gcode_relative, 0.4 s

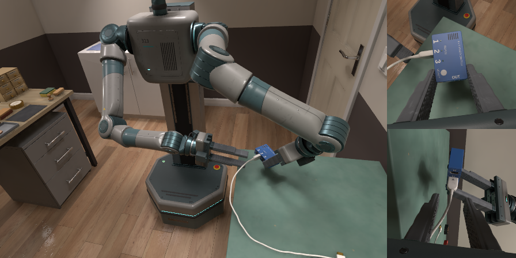R 497 402 77, 7 99 -13, 10 12 99, 41. L 485 502 73, -45 -39 -80, -64 77 -1, 49. Camera 1109 422 641, -78 -24 -58, -24 97 -8

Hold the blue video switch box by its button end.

T1 G91 G1 X-3.8 Y-61.8 Z37.6 A-0.2 B0.0 C0.3 S63.6
T2 G91 G1 X7.9 Y42.9 Z-11.7 A1.9 B-2.6 C-7.2 S39.5
